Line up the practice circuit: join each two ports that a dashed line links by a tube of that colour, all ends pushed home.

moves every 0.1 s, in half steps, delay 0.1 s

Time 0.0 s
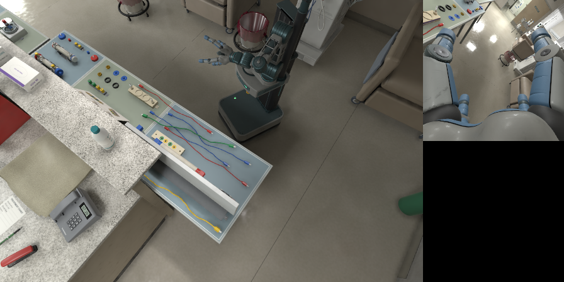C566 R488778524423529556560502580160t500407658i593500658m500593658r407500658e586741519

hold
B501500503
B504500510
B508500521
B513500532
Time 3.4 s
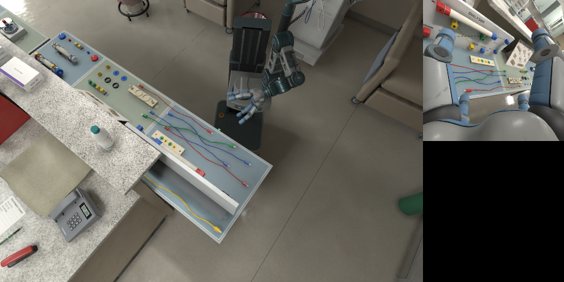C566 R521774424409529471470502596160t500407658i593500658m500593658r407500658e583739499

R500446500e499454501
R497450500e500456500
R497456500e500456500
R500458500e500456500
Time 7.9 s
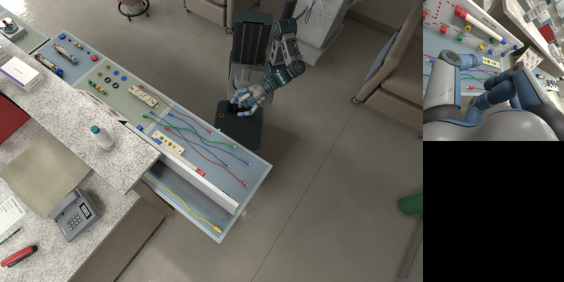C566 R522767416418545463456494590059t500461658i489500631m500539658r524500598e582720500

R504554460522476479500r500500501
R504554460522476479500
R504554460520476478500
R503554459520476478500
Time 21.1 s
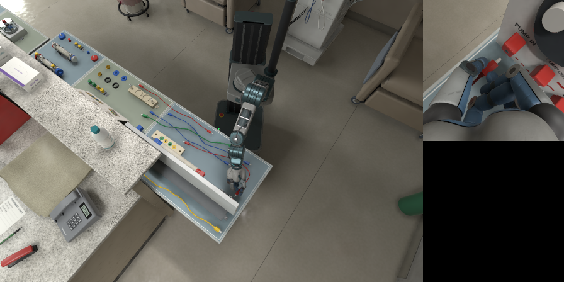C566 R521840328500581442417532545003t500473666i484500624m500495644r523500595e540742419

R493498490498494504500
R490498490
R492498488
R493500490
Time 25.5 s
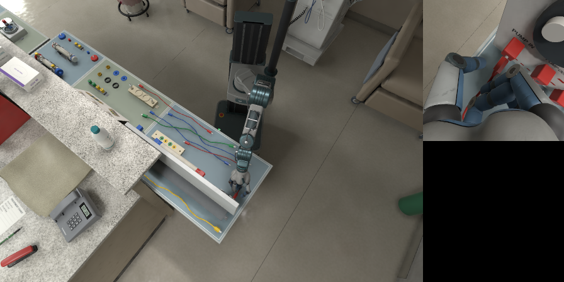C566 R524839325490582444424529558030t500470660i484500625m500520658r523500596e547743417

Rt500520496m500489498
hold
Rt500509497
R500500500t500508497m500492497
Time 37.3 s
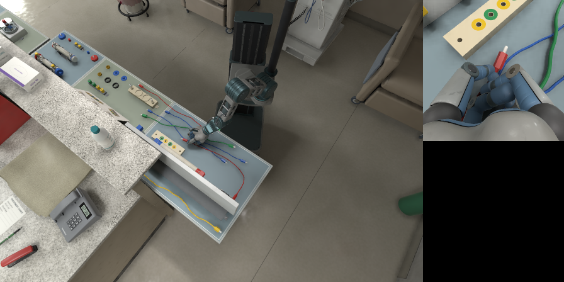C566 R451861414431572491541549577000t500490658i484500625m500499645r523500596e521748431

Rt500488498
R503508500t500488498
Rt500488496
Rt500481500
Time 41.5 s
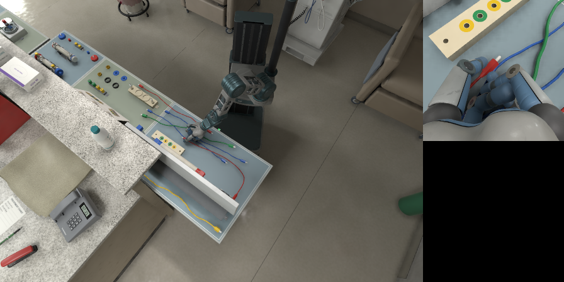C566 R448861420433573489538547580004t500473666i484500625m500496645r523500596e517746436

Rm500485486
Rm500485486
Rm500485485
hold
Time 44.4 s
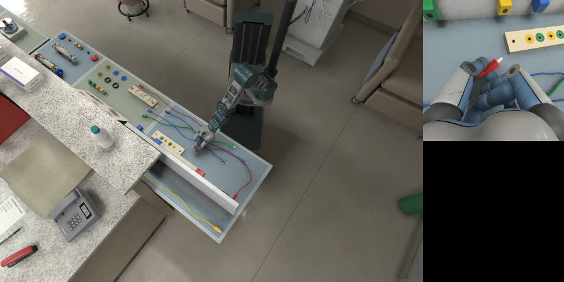C566 R467846399445576466488534593003t500473667i483500624m500495644r523500595e532733441

R535496456508462500500
R535498456508464500500
R534496454508464500500
R534496454510462502500
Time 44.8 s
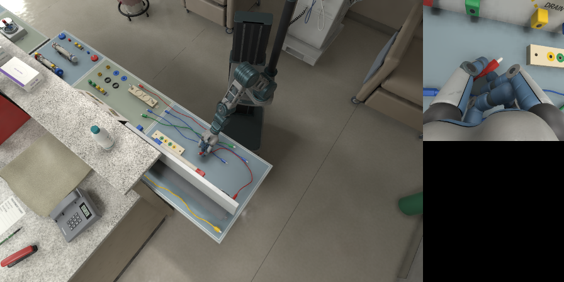C566 R474845389455578457463527589003t500473667i483500624m500495644r523500595e532732441

R534496454510462502500
R535498456508462500500
R534496454508462500500e500506492
R534496454510462499500e502506490
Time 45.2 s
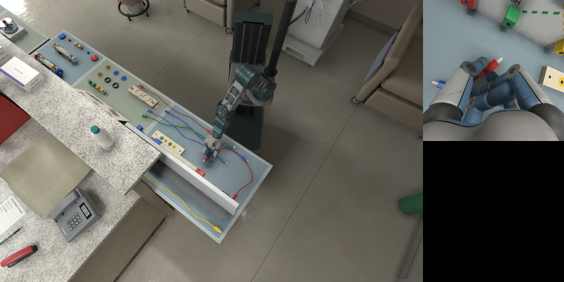C566 R482845380466581452440521577003t500473667i483500624m500495644r523500595e533732439

R534496454510464499500
R528500448508464500500
R521502441508464500500
R506508437507470502500
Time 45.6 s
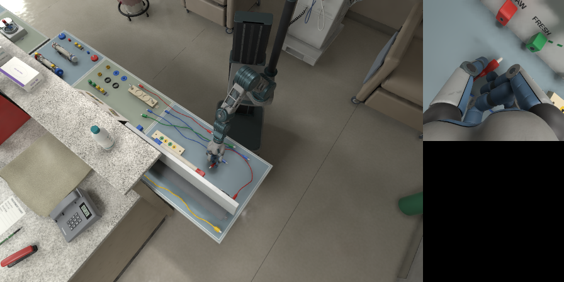C566 R489844370479585451422516560003t500473667i483500624m500495644r523500595e533733436

R489512439506480500500
R482514451501490499500
R481510468
R488504484
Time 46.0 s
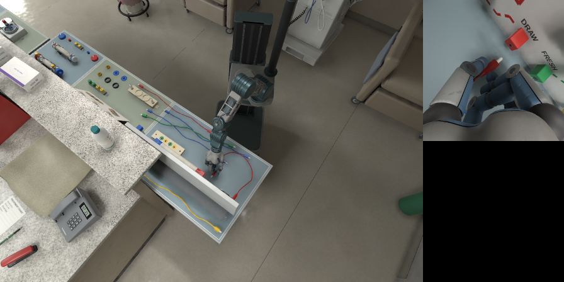C566 R489846358487587452413513548003t500473667i483500624m500495644r523500595e528738429

hold
R500500500
hold
hold
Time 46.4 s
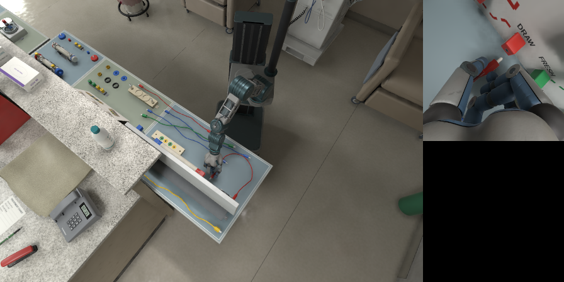C566 R487847355487587452413514547003t500473667i483500624m500495644r523500595e526740427

R497500494501496504500
R495500489503492506500
R493500487503490506500
R490500487503492506500
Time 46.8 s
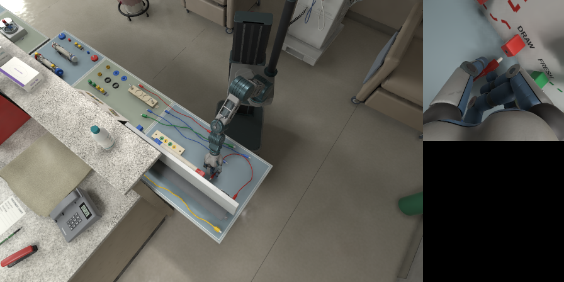C566 R487847354487587452411511545003t500473667i483500624m500495644r523500595e526740426

R492500488
R493500487
R493500490
R493500493
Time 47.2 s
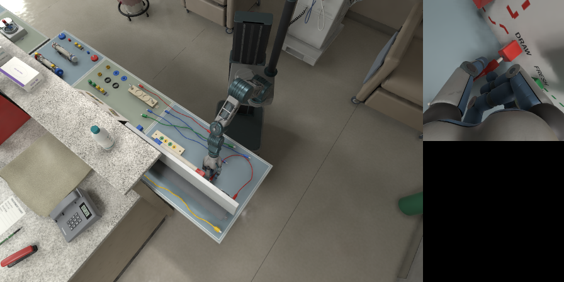C566 R485847352486587452410509542003t500473667i483500624m500495644r523500595e525741425

R496500496
hold
hold
R497500497
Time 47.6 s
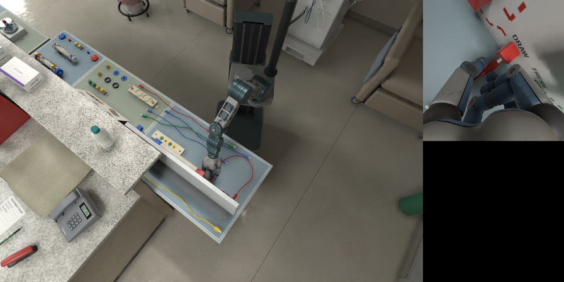C566 R484847351486587452410509542003t500473667i483500624m500495644r523500595e524742424

R495498494
R492498491
R490498490
hold
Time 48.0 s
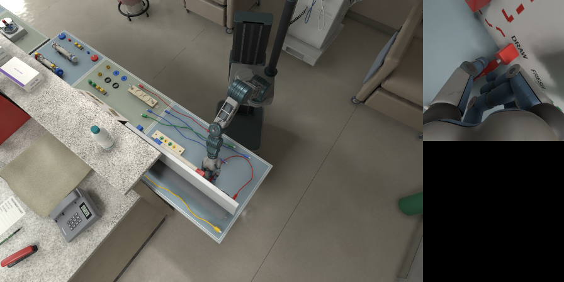C566 R484847350487587453409509542003t500473667i483500624m500495643r523500595e524742424

hold
hold
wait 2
Rt500489498m500517511
Rt500488498m500516510
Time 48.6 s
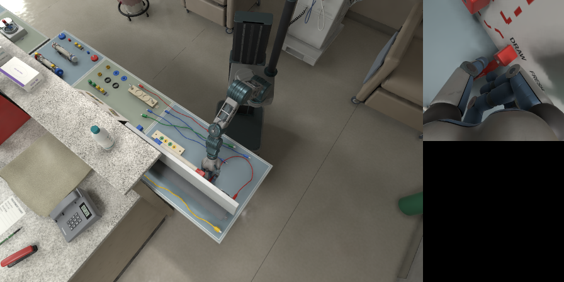C566 R483847349487587453409509541003t500473667i483500624m500495643r523500595e524742423

Rt500488498m500518511
Rt500488496m500515506
Rt500490496m500514505
Rt500498495m500514504
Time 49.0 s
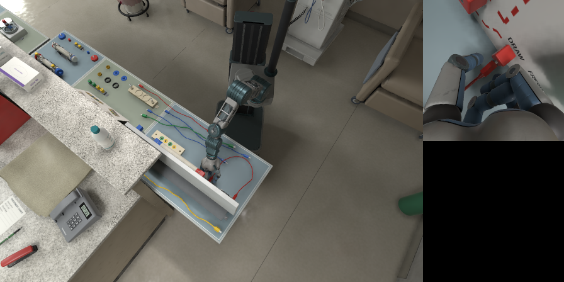C566 R483847349486587452410509542033t500460664i484500625m500512654r523500596e523743423

Rt500503496
Rt500505497m500506501
hold
Rt500502500
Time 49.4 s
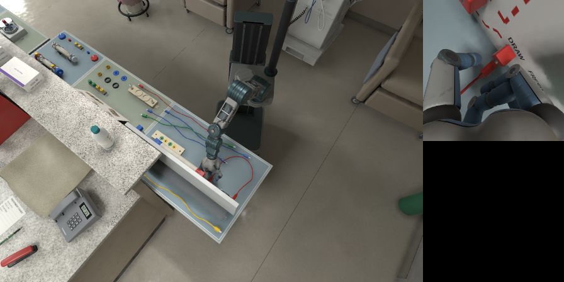C566 R483847349486587452410509542047t500459658i484500625m500525658r523500596e523743423

Rt500501500
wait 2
R507500507
R512500516
R518500519500506500500
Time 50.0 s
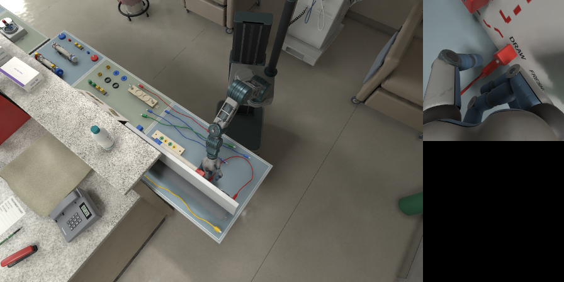C566 R484847350486587452410509542046t500461658i484500625m500526657r523500596e524742424

R518502513499512499500
R517504506496518496500
R514506500495524494500
R510504496496524496500
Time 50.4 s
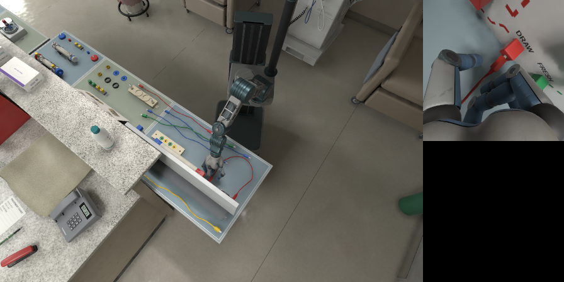C566 R487848352483586452414511550046t500461658i484500625m500526657r523500596e527741425

R513504496497520497500
R506502497499512499500
R503500500
hold
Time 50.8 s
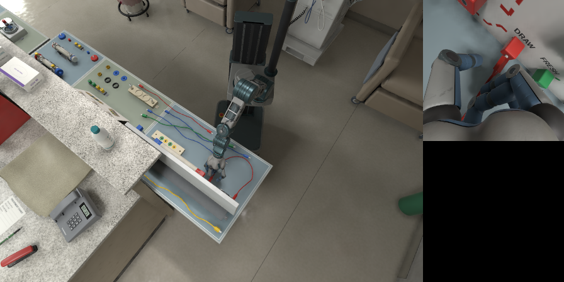C566 R489848352479586453421514560046t500461658i484500625m500526657r523500596e531741424

hold
Rt500515502m500491501
Rt500512504
Rt500514503m500491501
Rt500519497m500490499
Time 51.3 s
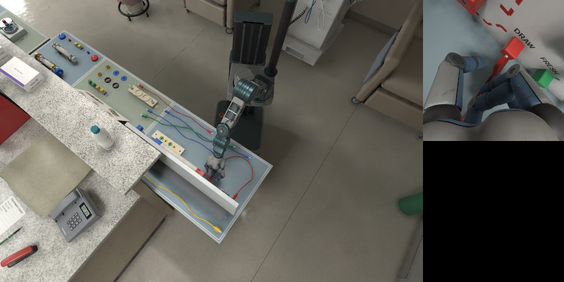C566 R489848352479586453421514560031t500471660i484500625m500521658r523500596e531741424

Rt500519496m500489498
Rt500514496
Rt500507498m500494498
Rt500508496m500491496
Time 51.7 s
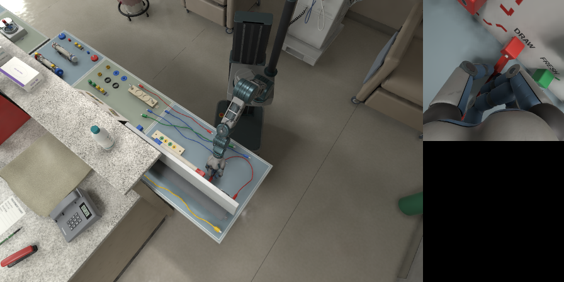C566 R489848352479586453421514560005t500488659i484500625m500512658r523500596e531741424

Rt500511494m500487494
Rt500514492m500483491
Rt500515490m500482490
Rt500517489m500481489
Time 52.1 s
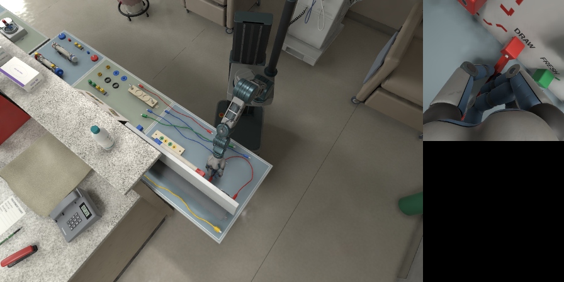C566 R489848352479586453421514560002t500490658i484500625m500511658r523500596e531741424

Rt500518488
hold
R499500496
R496498490
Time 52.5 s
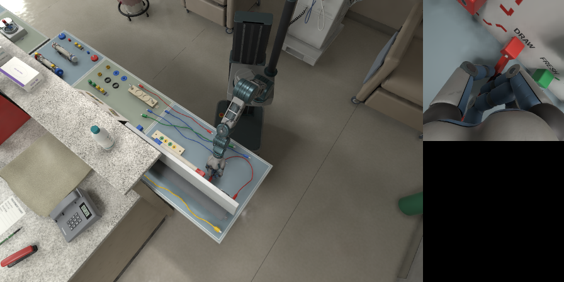C566 R489848352479586453421514560001t500491657i484500625m500511658r523500596e531741424

R495496486
R491496484
R489494483t500500501m500491496
R486494483t500500502m500487493
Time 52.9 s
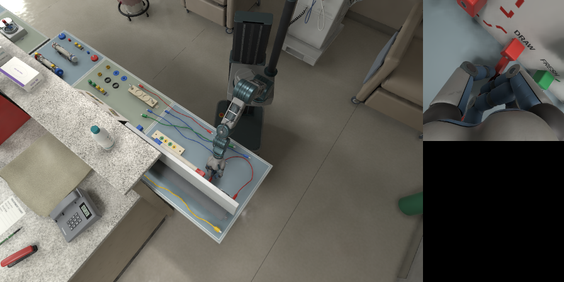C566 R489848351480586454421514560001t500492656i484500625m500512658r523500596e530741423

R486494483m500483490
R486494485t500504500m500481489
R486492483t500506498m500481489
R484492480t500508496
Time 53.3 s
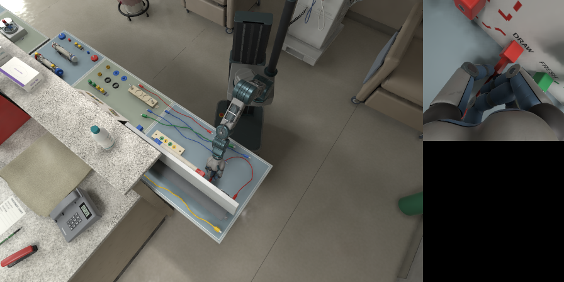C566 R488848350480587454421514560003t500490659i484500625m500511658r523500596e530742423

R482492478
hold
R485492484t500503497m500493497
R490494490t500505495m500489495
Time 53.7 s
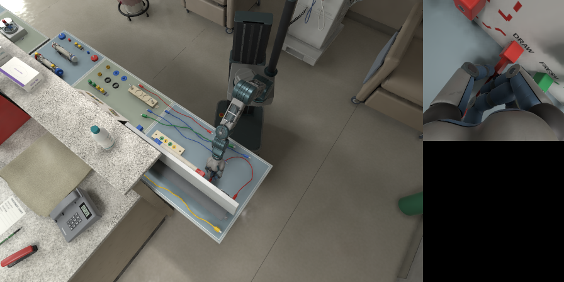C566 R488848350481587455421514560002t500490658i484500625m500511658r523500596e529742422

R495496494t500507493m500486493
R499496499t500510492m500483490
R500496500t500513492m500481489
R500496500t500516492m500481488
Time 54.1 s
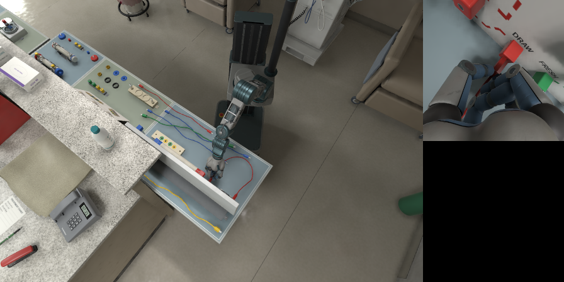C566 R488848350480586454421514560002t500489656i484500625m500510657r523500596e530742423

R501496499
hold
hold
Rt500492500m500509500
Rt500488498
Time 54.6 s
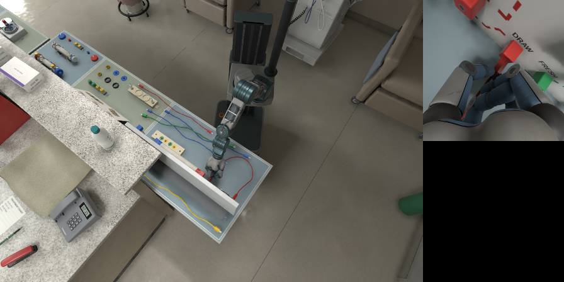C566 R488848350479586453421514560002t500490657i484500625m500511658r523500596e530741423

Rt500488498m500509500
Rt500488496m500509499
Rt500480501m500509499
Rt500483503m500510500
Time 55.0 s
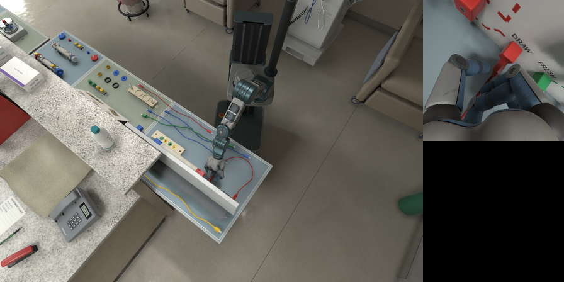C566 R488847350479586453421514560023t500478654i484500625m500520657r523500596e530741423

Rt500489504m500508501
hold
hold
R505484511
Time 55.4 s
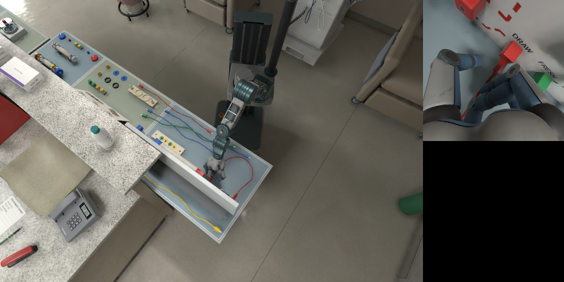C566 R488848350479586453421514560049t500461657i484500625m500530657r523500596e530741423

R515468524
R527452540
R532452555500498500500
R525462570501490499500
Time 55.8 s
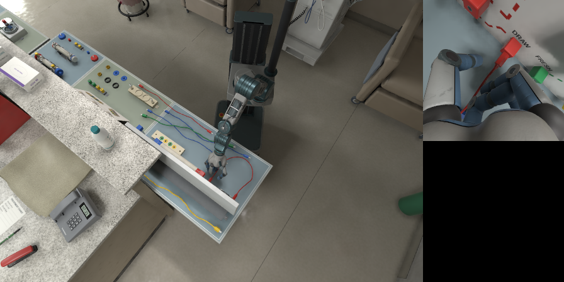C566 R491842355479586453421514560050t500461657i484500625m500530657r523500596e534736428

R512476580500478494500
R494490575500468492500e476484550
R480502566500464489500e450498534
R476508559500462489500
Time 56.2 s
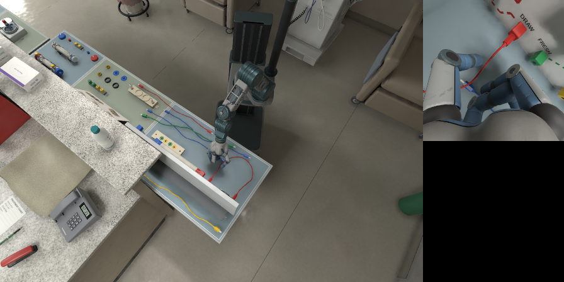C566 R494836370488586450414516549050t500461657i484500625m500530657r523500596e535729440

R469510557499462490500
R467510556499462490500
R470510556500462489500
R469510554500462489500
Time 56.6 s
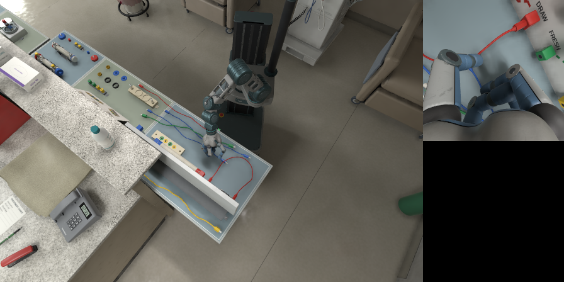C566 R489838381507586449406522524050t500461657i484500625m500530657r523500596e522731444

R469510554499462490500
R470510556499462490500
R472510554500462489500
R470510553500462489500
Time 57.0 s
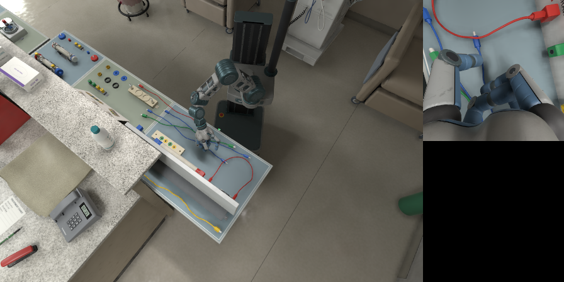C566 R484840393526584453404529498050t500461657i484500625m500530657r523500596e507734448

R470510553499462490500
R472510554499462490500
R473510553499462490500
R472512552499462490500
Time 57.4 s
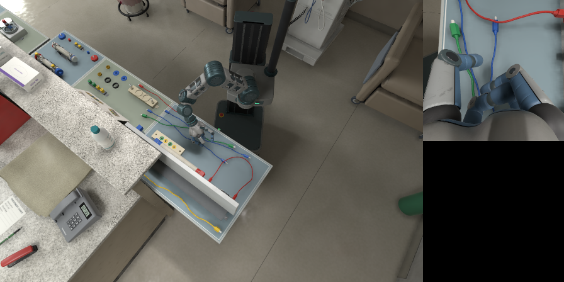C566 R478841404544582463411535472050t500461657i484500625m500530657r523500596e492740450

R472510552500462492500
R473510553502462490500
R473510553502464490500
R472512552502464490500
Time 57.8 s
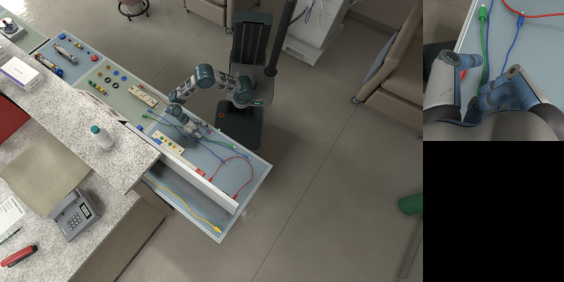C566 R473843416558578477424541449050t500461657i484500625m500530657r523500596e480747452

R473512550500464492500
R479520542502468493500
R484528532503476494500e480544497
R491534517503486497500
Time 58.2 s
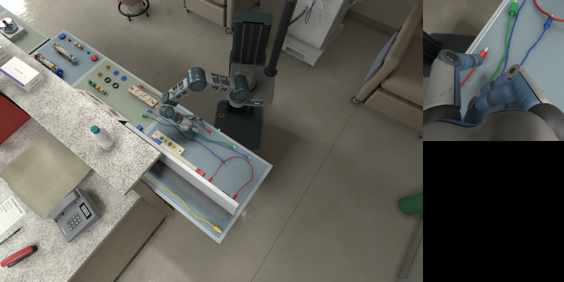C566 R467846426567574493442545432050t500461657i484500625m500530657r523500596e470755453

R497532506
R500520500501498501500
hold
hold
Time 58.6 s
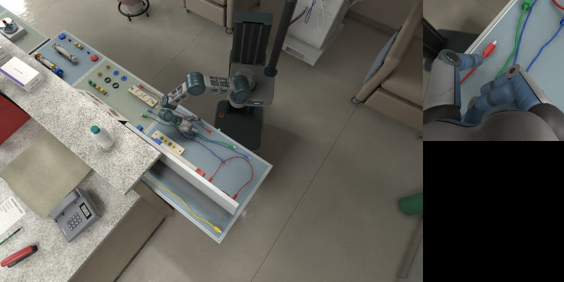C566 R466852429568573498447547429050t500461657i484500625m500530657r523500596e469761452

hold
Rm500491501
Rm500485497
Rm500482493
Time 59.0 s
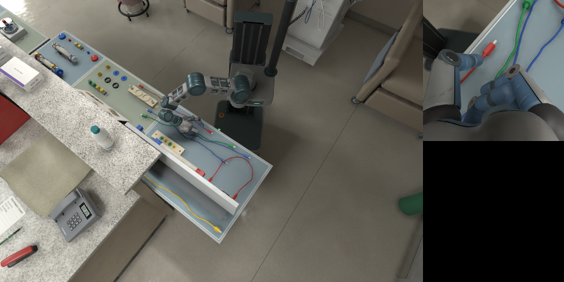C566 R466852429568574498447547429047t500461657i484500625m500527658r523500596e469761451

Rm500481491
Rm500483491
Rm500485493
Rm500487493
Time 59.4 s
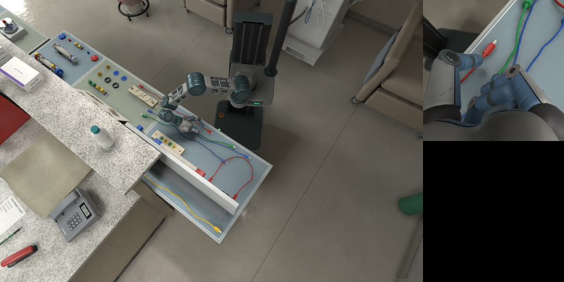C566 R466852429568574498447547429025t500461657i484500625m500505649r523500596e469761451

Rm500488493
hold
hold
R517506500
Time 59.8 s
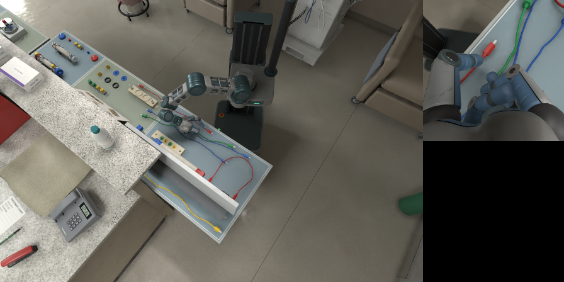C566 R466852429568574498447547429016t500461657i483500625m500496644r523500596e469761451

R535514500
R550518497499500499500
R548520499
R538526500
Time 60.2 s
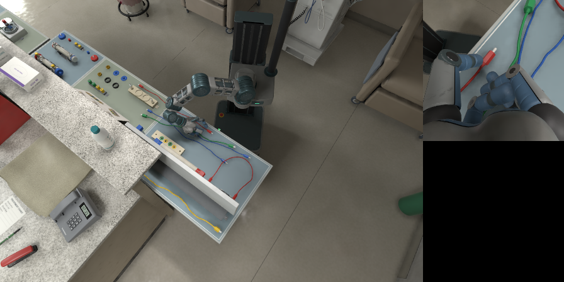C566 R473855428568573498447547429016t500461657i483500625m500496644r523500596e475762450

R528530498
R514528498
R503522500
R501512501
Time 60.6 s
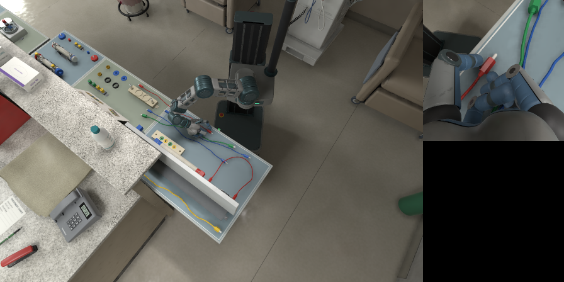C566 R478861428568573498447547429015t500461657i483500625m500496644r523500596e479764449

hold
hold
R500504500501502499500t500515502
Rt500512504
